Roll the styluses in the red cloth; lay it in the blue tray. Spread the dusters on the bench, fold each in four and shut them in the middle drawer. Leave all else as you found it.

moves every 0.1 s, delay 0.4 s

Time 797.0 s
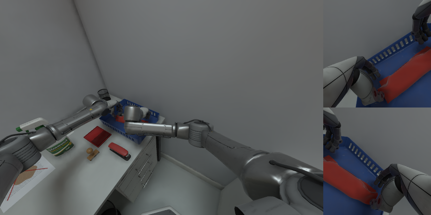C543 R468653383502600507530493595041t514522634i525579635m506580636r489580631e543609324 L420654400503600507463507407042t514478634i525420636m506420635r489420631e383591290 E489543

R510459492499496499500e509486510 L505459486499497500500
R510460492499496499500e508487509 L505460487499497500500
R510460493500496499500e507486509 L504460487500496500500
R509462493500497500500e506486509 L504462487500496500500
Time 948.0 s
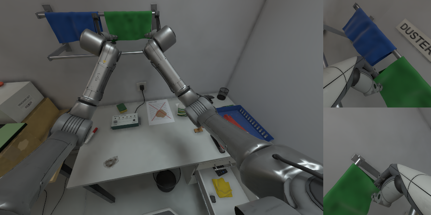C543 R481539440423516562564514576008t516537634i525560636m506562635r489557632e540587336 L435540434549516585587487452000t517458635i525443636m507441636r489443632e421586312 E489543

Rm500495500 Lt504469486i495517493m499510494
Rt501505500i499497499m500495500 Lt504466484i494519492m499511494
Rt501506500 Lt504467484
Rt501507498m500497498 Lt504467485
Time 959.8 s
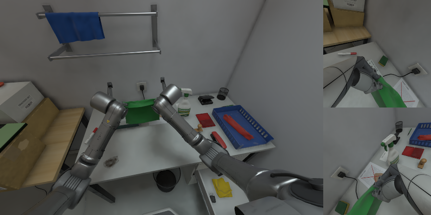C543 R491620393428559537568550554000t518545634i525555636m506551635r489552631e558628306 L443620384554559560583451473000t517456635i528445636m507444636r489449631e416628277 E489543

Rt504530486 Lt504467484
Rt504530486 Lt504467484
Rt504530486 Lt504467484
Rt504530486 Lt504467484
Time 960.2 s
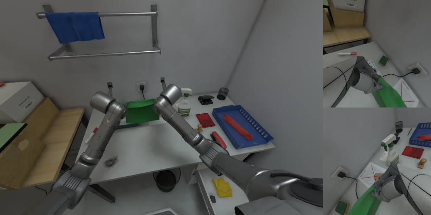C543 R491620393428559537568550554000t518545634i525555636m506551635r489552631e558628306 L443620384554559560583451473000t517456635i528445636m507444636r489449631e416628277 E489543

Rt504530486 Lt504467484
R501504497499500500500t504530486 L500503498499500499500t504467484
R501510495497500499500t504530486 L501510495497500499500t504467484
R501515493496500499500t504530486 L501515493496500499500t504467484
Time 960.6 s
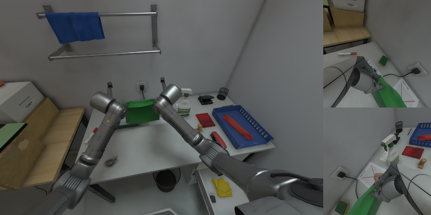C543 R491620393428559537568550554000t518545634i525555636m506551635r489552631e558628306 L443620384554559560583451473000t517456635i528445636m507444636r489449631e416628277 E489543

R501517493495500499500t504530486 L501517492495500499500t504467484
R501517493495500499500t504530486e502502497 L501517493495500499500t504467485
R501517493495500499500t504530486 L501517493495500499500t504467485
R503517490495500499500t504530486 L502517490495500499500t504467484
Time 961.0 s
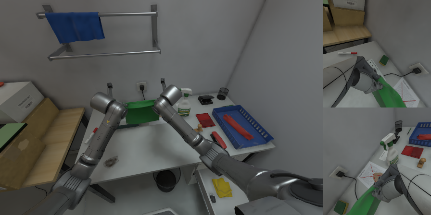C543 R492622392428560536568550553000t518545634i525555636m506551635r489552631e558629305 L443622383555559559583450474000t517456635i528445636m507444636r489449631e417629276 E489543

R503517485495500499500t504530486 L503516485495500499500t504467484e499505492
R503516481495500499500t504530486 L504516482495500499500t504467484
R503516480494500499500t504530486 L503516481495500499500t504467484
R503516481494500499500t504530486 L503516481494500499500t504467484e497505490
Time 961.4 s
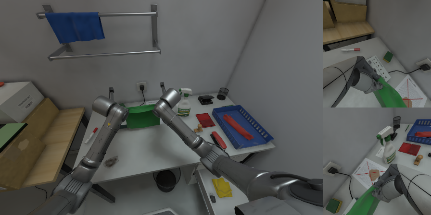C543 R492629389429563531569553550000t518545634i525555636m506551635r489552631e559630303 L444629380555562555582447478000t517456635i528445636m507444636r489449631e418631274 E489543

R504517482495500499500t504530486 L503517481494500499500t504467484e488501491
R504517482495500499500t504530486 L503517482495500500500t504467485e487501491
R504516482494500499500t504530486 L503517481495500499500t504467485e494503490
R504516481494499499500t504530486 L503516481494501499500t504467484
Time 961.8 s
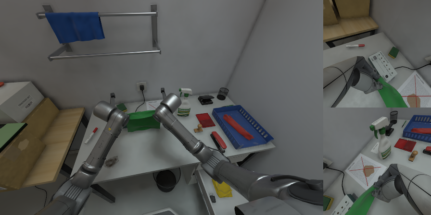C543 R493636383430566527570555546000t518545634i525555636m506551635r489552631e559633298 L445636374556565551581444482000t517456635i528445636m507444636r489449631e418634270 E489543

R504516482495499499500t504530486e509503493 L504515482494501499500t504467484
R504517482495500499500t504530486e516500498 L504516482494500499500t504467484
R504517482494500499500t504530486e515500498 L504517481495500499500t504467484
R504517481494500499500t504530486e508503494 L504517482495500499500t504468484
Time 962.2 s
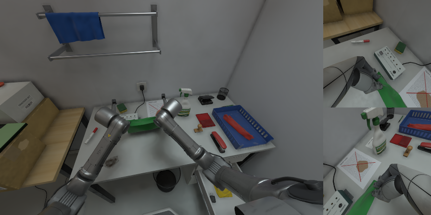C543 R495644375431569522570558541000t518545634i525555636m506551635r489552631e560636293 L446644366557568546581442486000t517455635i528445636m507444636r489449631e414635265 E489543

R503516481494500499500t504530486e503505490 L503517481494500499500t504468484
R503516482495500499500t504530486 L503516481494500499500t504468485
R503516482495500499500t504530486 L503517481495500499500t504467485
R504516482495500499500t504530486 L504517482495500499500t504467485m499511495
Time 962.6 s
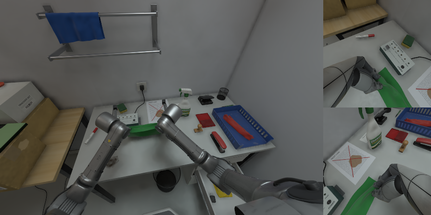C543 R496651368432571516571560537000t518545634i525555636m506551635r489552631e565638290 L448651359558571540580440491000t517455635i528445636m507444636r489449631e415638260 E489543

R504517481494500499500t504530486 L503517482494500499500t504467485
R504517481494499498500t504530486 L503516482494501499500t504467485
R504517482494499498500t504530486 L503516482495501499500t504467484
R504513481495500499500t504530486 L504513480495500499500t504467484e500503488
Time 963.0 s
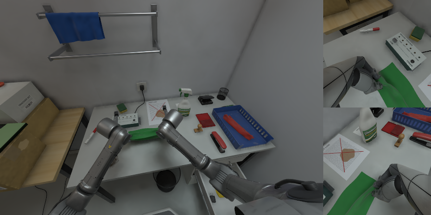C543 R498658361433573511572561533000t518545634i525555636m506551635r489552631e567640285 L449658352559573535579438495000t517456635i528445636m507444636r489449631e416640255 E489543

R504508479496500500500t504530486 L504508479496500499500t504467484e500503488
R504504477496500499500t504530486 L504504477496500499500t504467484e501504488
R504503477496500499500t504530486e505503490 L504503477496500500500t504467484e502504487
R504503477496500499500t504530486 L505503477496500500500t504467484e502503487
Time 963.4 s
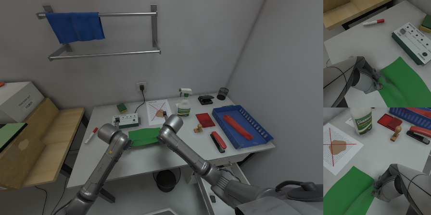C543 R499665353434575505573562528000t518545634i525555636m506551635r489552631e567642280 L451665344560574529578437500000t517456635i528445636m506445636r489449631e418642250 E489543

R505502478496500499500t504530486 L505503478496500499500t504467484e502503487
R505503477496500499500t504530486 L504503477496500499500t504467484
R504503478496500500500t504530486 L504502478496500499500t504467484
R503502483t504530486 L503502483t504467484
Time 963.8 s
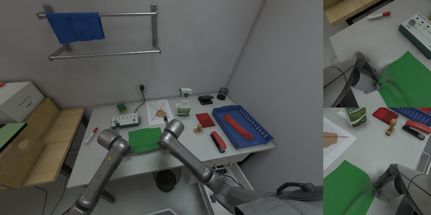C543 R501668344435576501574563524000t518545634i525555636m506551635r489552631e569644275 L452668335561575525577436504000t517455635i528445636m506445636r489449631e418644244 E489543

R501500491t504530486 L502501492t504467484
Rt504530486 Lt504467484
R500500500t504530486 Lt504467484
Rt504530486 Lt504467484
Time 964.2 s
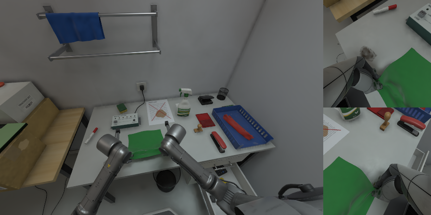C543 R503670335435576497574564521000t518545634i525555636m506551635r489552631e570645269 L454670326562576521576436507000t517455635i528445636m506445636r489449631e419645238 E489543

Rt504530486 Lt504467484
Rt504530486 Lt504467484
R501500498t504530486 L500500498t504467484
R501504497t504530486 L501503497t504467484
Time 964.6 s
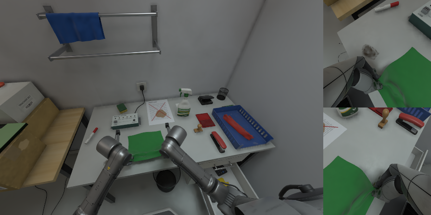C543 R503670333435576496574564520000t518545634i525555636m506551635r489552631e570646267 L454670324562576520576436508000t517455635i528445636m506445636r489449631e419646237 E489543

R501508495501500500500t504530486 L501507495501500500500t504467484
R501509494502500500500t504530486 L501509494502500500500t504467484
R501509494502500500500t504530486 L501510494502500501500t504467484
R501509494502500500500t504530486 L501510494502500501500t504467484
R501509495t504530486 L501509495502500500500t504467484
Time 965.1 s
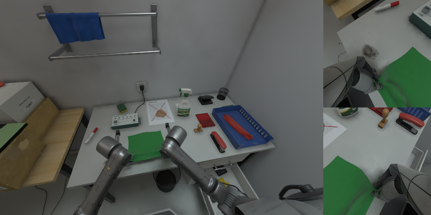C543 R503671333435576496574564520000t518545634i526555636m506551635r489552631e571646267 L454671324562576520576436508000t517455635i528445636m506445636r489449631e420646236 E489543

R501505497t504530486 L500505496t504467484
R500501498t504530486 Lt504467484
Rt504530486 L500499499t504467484
Rt504530486 Lt504467484
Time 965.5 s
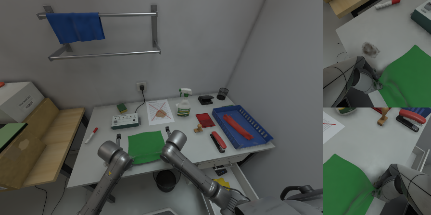C543 R503675331435576498574563522000t518545634i526555636m506551635r489552631e572646263 L455675322561576522577436506000t517455635i528445636m506445636r489449631e419646232 E489543

Rt504530486 Lt504467484
Rt504530486 Lt504467484
Rt504530486 Lt504467484
Rt503527487i495482492m500493496r500501501 Lt504470487i493517493m500509495r500499501
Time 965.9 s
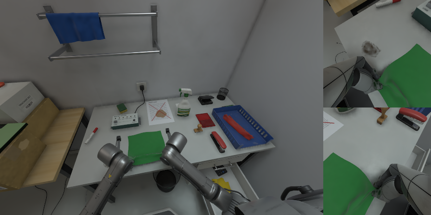C543 R504676330435576498574563522000t518545634i526555636m506551635r489552631e573646262 L455676321562575523577436505000t517455635i528445636m506445636r489449631e419646230 E489543

Rt501512494i498496498m501503499r500508501 Lt501486493i497503498m500500497r500491501
Rt498493499i499509500m501514501r500518502 Lt499506499i497490500m500489500r500486501
Rt497484500i499515500m500518500r500514500 Lt498515500i497484501m500489500r500485500
Rt497482501i499516499m500516500r500508499 Lt497517500i498484499m500485500r500491499
Rt498488501i499510499m500510500r500506499 Lt498512500m500492500r500492499
Rt499497500 Lt499504500i499496499r500495500
Rm500501500
Ri501499500 Lt500499500
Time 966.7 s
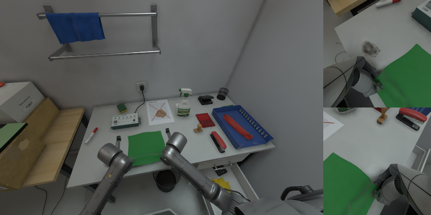C543 R504676330435576498574563522006t517540633i525562636m507563635r489566632e573646262 L455676321562575523577436505006t517460634i526439636m507436636r489436632e419646230 E489543

hold
hold
hold
R502499500502501493500 L498499499499499507500
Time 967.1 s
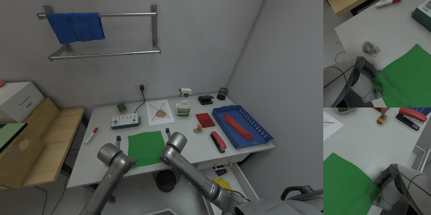C543 R504676330435576498574563522026t515529634i525572635m507572635r489572632e573646262 L455676321562575523577436505026t515471634i525429635m507428636r489428631e419646230 E489543

R505498500503502486500e495498514 L496498498497498514500e499499515
R505498500504502483500e494497519 L496498498496498518500
R500496501504501484500e503492533 L497497499497498518500e496496522
R486492502505499490500e527470576 L502496501499499513500e468485535
R500498500502501490500e549443607 L499498500498499511500e438469549
R516503499499503488500e540439593 L496500499497498509500e434458557
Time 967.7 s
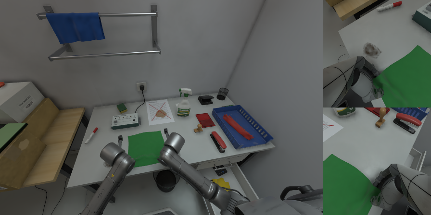C543 R505676331443582501580556522026t515529634i525571635m507572635r489572632e572646265 L454676321554581522582443507026t515470634i525429635m507428636r489428631e419646233 E489543

R518503499498503489500e514465548 L493500497497498509500e448454557
R507499498499501493500e497489517 L493499496497499510500e465456554
L493499496497499508500e481470537
R501499499500500499500 Le494486517
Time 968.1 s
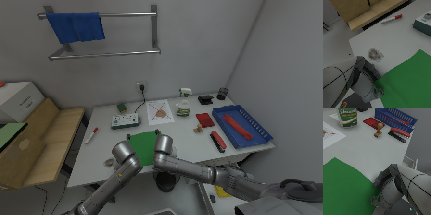C543 R503675331458590507589539525026t515529634i525571635m506572635r489572632e581635291 L453676321536591521592462510026t515470634i525429635m507428636r489428631e407640246 E489543

hold
hold
R500499499
R500499499500500501500t500498500i500503500m500503500r500503500 L500499499500501499500t500502500i500498500m500498500r500498500
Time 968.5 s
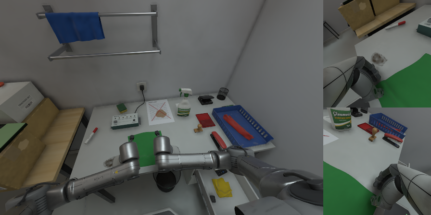C543 R509676331469595508593529521026t515529634i525571635m506572635r489572632e584626302 L449676320522596519596475514026t515470634i525428635m507428636r489428631e392624265 E489543

R501496501499499507500t499494500i500507500m500506500r500506500 L498496501502501493500t499505500i500494500m500495500r500494500
R502493504499498514500t499491500i500509500m500509500r500509500 L497493503504502487500t499509500i500491501m500492500r500491500
R503491505499497517500t498491500i500509500m500509500r500509500 L495492504505503483500t498510500i500490501m500490500r500490500
R503491505499496518500 L495491504506504482500i500493500
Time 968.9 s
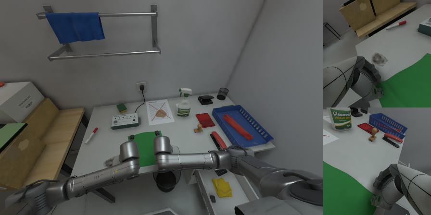C543 R509676331469595508593529521026t515529634i525571635m506572635r489572632e584626302 L449677320522596518596475514026t515470634i525428635m507428636r489428631e392624266 E489543

R503492505498496518500e530496483 L495491504506503482500e478496473
R503492506498497519500e526502476 L496491504506503483500e485502468
R503492506499497519500e521507471 L496492504505503483500e491507465
R503492506499497518500e518507469 L496492504505504482500e494507465
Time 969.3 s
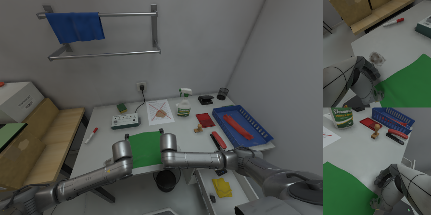C543 R508674332455589506587543523043t514521634i525580635m507580635r489581632e592625300 L449675321537591521591461511042t514478634i525420636m507420636r489419631e385622261 E489543

R503492506499497518500e518503475 L495492504506503482500
R502493506500496517500t500498500i499502500m500502500r500501500e518497483 L495493505506504484500t500501500i500499500m500499500r500499500
R500495506502492509500t499495500i499505501m500505501r500505500 L498495506505508493500t499504500i500496500m500496500r500495500
R497497507504487500500t499493500i500507501m500507501r500507500 L500496508504513502500t499507500i500494500m500493500r500493500
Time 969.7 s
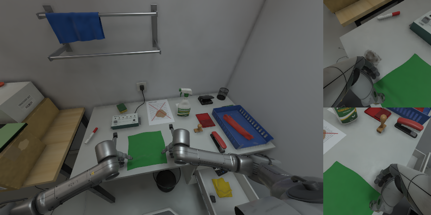C543 R508670335433575501572564526049t513518634i525583635m507583635r489584632e602625291 L448671324558577525579439503050t513482634i525416635m507416636r489416631e379622249 E489543

R495498508506484495500i500505500m500505500 L502498509504516507500
R495499507506483493500 L502499509504517508500i500497500
R495498506506483493500 L503498507503517508500
R494497506506484494500 L503497507503516509500
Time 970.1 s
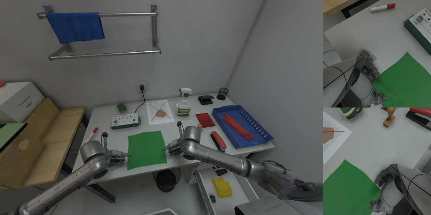C543 R508667337420560495556577530053t513516634i525585635m507585635r489586632e609624285 L447667326574562525566425493052t513483634i525415635m507415636r489414631e375621241 E489543

R495498506506484494500 L503498507503516509500
R495498506506484494500 L503498508504516508500
R494498506506483494500 L503498508504517508500
R494498506506483493500e492488521 L503498508503517508500
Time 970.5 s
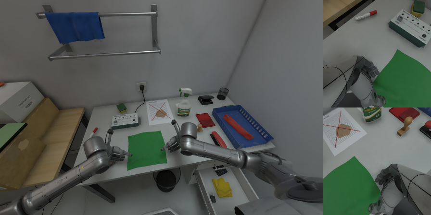C543 R506667340428567482553570549063t512511634i525590635m507590635r489591632e607620293 L448667329571569511569433473063t512489634i525410635m507409636r489409631e374618248 E489543

R494498506506483493500e492488521 L503498508503516508500
R494498506507484494500e492489518 L504498507503516508500
R494498505506484494500 L504499507504517508500
R494498505506484494500 L504498507504516508500e501488518
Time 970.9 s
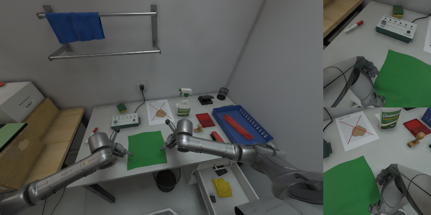C543 R504667342439574473545561566063t512511634i525590635m507590635r489591632e604617300 L449667332564577499568443454064t512489634i525410635m507409636r489409631e373614255 E489543

R494498505506483494500 L503498507504516508500
R494498505506483494500 L503498507503516508500
R494498505506484494500 L504499506503517508500
R494498505507484494500 L504498507503517508500
